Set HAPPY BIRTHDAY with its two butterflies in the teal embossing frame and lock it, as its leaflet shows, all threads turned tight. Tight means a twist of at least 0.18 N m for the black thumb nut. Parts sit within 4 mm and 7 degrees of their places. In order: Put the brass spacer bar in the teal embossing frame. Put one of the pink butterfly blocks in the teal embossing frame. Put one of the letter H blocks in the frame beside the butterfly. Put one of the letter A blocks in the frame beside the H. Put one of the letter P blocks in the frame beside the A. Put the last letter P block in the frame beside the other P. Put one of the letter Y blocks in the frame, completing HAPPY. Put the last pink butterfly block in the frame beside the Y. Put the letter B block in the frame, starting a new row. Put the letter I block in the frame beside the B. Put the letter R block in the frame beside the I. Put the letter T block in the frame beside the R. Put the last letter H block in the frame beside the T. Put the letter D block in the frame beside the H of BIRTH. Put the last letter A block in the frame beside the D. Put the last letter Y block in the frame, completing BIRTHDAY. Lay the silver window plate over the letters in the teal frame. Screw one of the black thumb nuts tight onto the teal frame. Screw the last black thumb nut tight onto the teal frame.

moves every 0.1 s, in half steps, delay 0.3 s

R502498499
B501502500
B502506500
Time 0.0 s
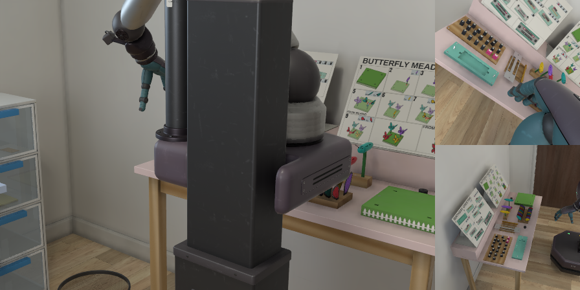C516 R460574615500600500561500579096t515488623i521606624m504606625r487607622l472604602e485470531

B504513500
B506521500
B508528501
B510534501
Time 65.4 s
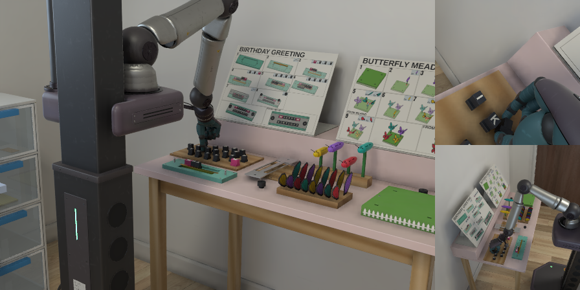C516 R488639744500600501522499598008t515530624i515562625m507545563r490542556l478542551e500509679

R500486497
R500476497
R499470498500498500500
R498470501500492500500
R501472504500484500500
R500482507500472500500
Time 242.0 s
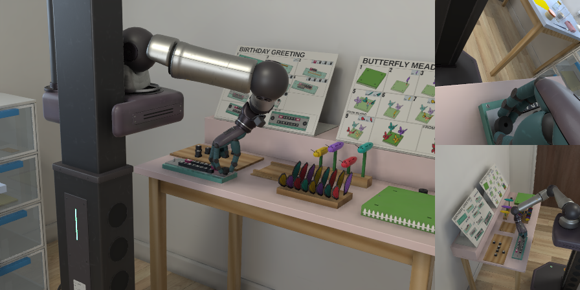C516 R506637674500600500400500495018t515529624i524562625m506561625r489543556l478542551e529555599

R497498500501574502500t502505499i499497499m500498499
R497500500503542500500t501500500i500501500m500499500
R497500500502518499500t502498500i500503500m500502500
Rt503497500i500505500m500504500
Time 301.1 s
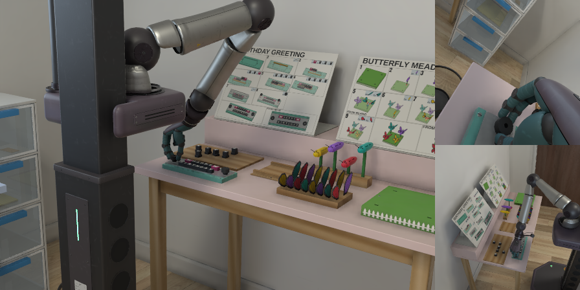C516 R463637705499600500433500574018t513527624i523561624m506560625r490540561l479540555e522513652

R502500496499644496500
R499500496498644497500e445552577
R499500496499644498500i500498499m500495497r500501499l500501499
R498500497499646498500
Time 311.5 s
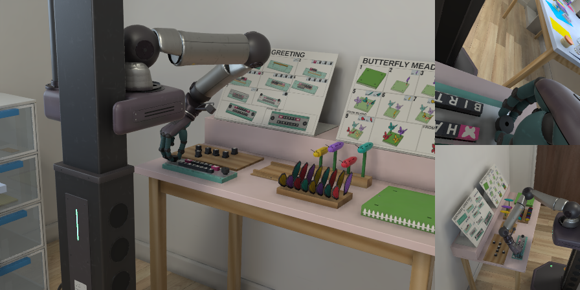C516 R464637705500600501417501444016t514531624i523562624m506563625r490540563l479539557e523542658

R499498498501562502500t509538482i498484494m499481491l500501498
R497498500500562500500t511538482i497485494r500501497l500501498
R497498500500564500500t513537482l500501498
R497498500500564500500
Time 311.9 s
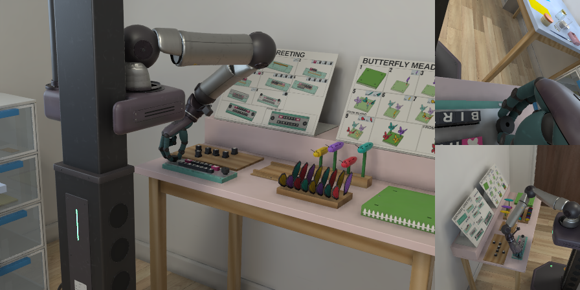C516 R464637705500600501406500465016t510531624i524561624m506563625r490540560l479539554e527542651

R497498500501564502500t517538482m497480490r500501499l500501499
R498498501501562502500t520537482m496479490
R498498501503560500500t522538481m496479489r500501499l500501499
R498496501502552499500
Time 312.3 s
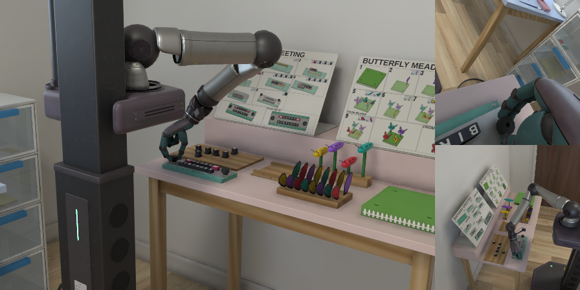C516 R463637704500600500400500505013t505532623i524559624m509563625r490541557l478541552e530540643

R499496498500542500500t516527490i498491497m500486494
R499496496500526500500t505508499i499496499m495495499
R499498496500514500500t500498500i499500500m496501500r500500501l500500501
Rt501496500i499503500m499504500
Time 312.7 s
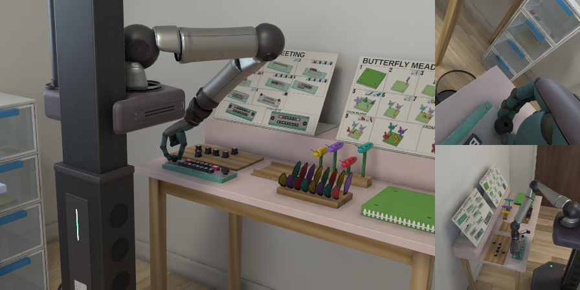C516 R463637705500600501407500536013t505533623i524560624m511562625r490542556l478542551e531535639

Rt503493500i500505500m499506500l500499501
Rt509492501i500509500m499507500r500498503l501498503
Rt510494502i499509501m500503500r500497504l500499502
Rt508498501i499503501m501500500r500499506l501499505
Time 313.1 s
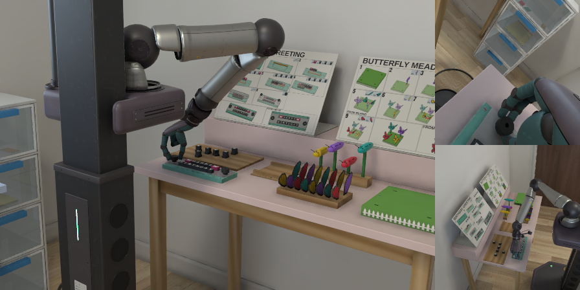C516 R463637705500600500410500544019t503529623i524562624m506565625r490542557l478542552e531532639

Rt504501501
R499494498t502502500r500501503l500500503
R499486498r500500502l500500502
R499474498r500500502l500500502
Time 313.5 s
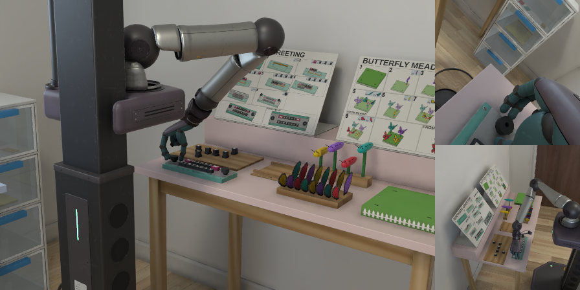C516 R463637705500600500410500544032t513523624i523571625m506570625r490539562l478540555e531532639

R500462497t501499500i500502500m500502500
R498452494500498500500t501487500i500514500m500514500
R496444491500492500500t500483500i500516500m500516500
R488438484500482500500t500487500
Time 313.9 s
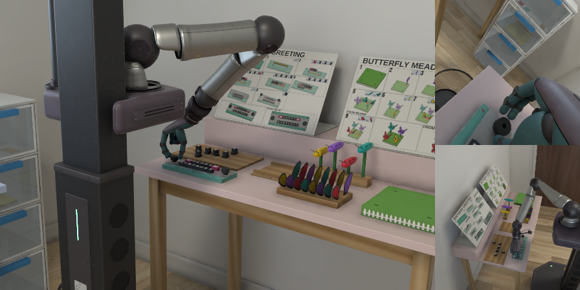C516 R463635705500600500410500544029t514525624i523569625m506569625r490540565l478540558e531530639

R482432476500472500500
R477428470500464500500
R475424466500460500500t500499500
R476426465500458500500e498484481
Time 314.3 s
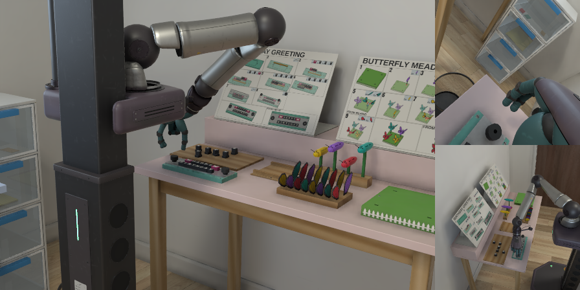C516 R462625703500600501408500539060t515509624i523584625m506585625r490540566l479540559e531525636

R476430468500460500500e498486487
R480442473500466500500
R484456479500476500500
R489472486500484500500
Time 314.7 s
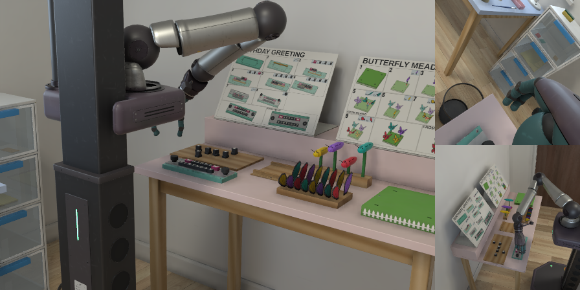C516 R458613698500600501401500517062t515508624i523585625m506585625r490540566l479540559e531521633

hold
hold
hold
hold
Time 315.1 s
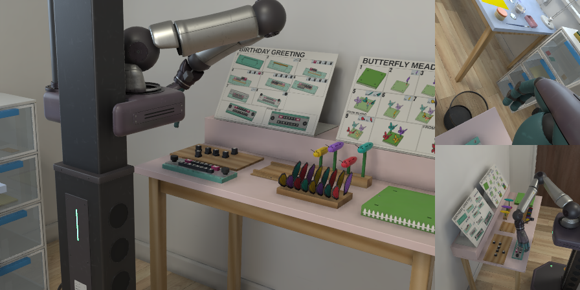C516 R456606695500600501400500504062t515508624i523585625m506585625r490540566l479540559e530519631

hold
hold
hold
hold
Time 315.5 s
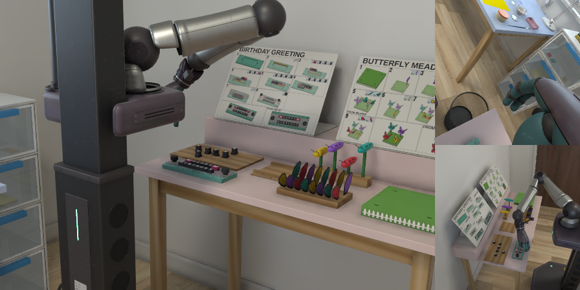C516 R456606695500600501400500502062t515508624i523585625m506585625r490540566l479540559e530519632

hold
hold
hold
hold
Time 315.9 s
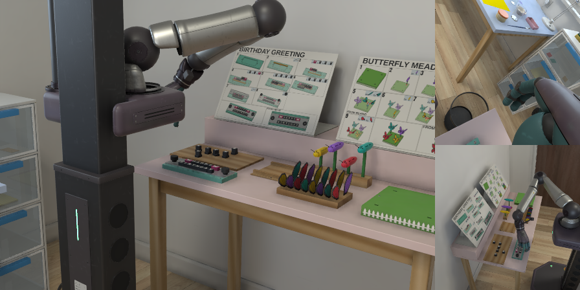C516 R456606695500600501400500502062t515508624i523585625m506585625r490540566l479540559e530519632

done
